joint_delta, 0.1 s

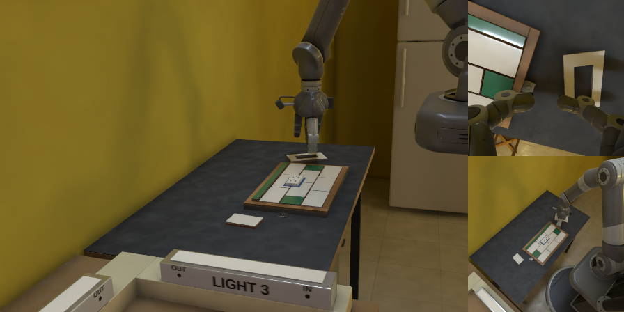R joints 27 33 5 120 -16 31 43, 490 -175 53, 1 -1 -100, 40 -91 2, 29, tips 0 -27 158, 30 124 157, 0 25 159, -30 124 157. Torso joints 821. Base. Camera 50 1175 462, 44 -85 -29, -89 -45 -5

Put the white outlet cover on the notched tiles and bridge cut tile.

R544534521453470518418493t500502500i500500500m500496501r500501500
